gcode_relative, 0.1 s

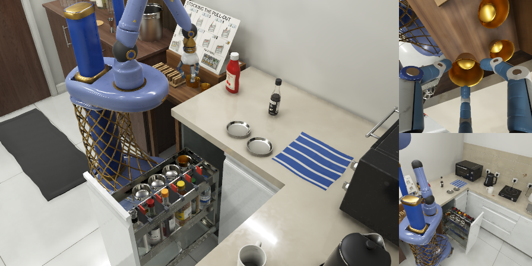R 264 241 529, 0 0 -100, 98 22 0, 52, tips 0 -33 146, 30 17 146, -29 17 147. Base. Camera 980 -1163 1480, -33 69 -65, 90 43 1

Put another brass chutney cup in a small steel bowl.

G91 G1 X13.0 Y-11.0 Z10.2 A0.1 B0.1 C1.2 S37.7
